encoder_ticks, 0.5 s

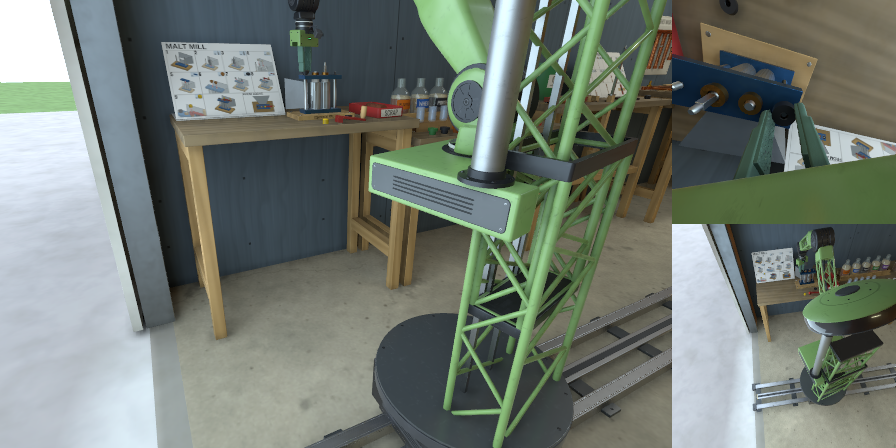R joints 8 37 92 0 51 155, 892 -124 967, 0 0 -100, -28 96 0, 27. Torso joints 560. Base. Camera -367 773 1018, 70 -59 -40, -64 -77 1
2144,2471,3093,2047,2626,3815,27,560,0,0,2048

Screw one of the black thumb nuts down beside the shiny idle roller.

2144,2471,3093,2046,2626,3925,37,561,0,0,2048
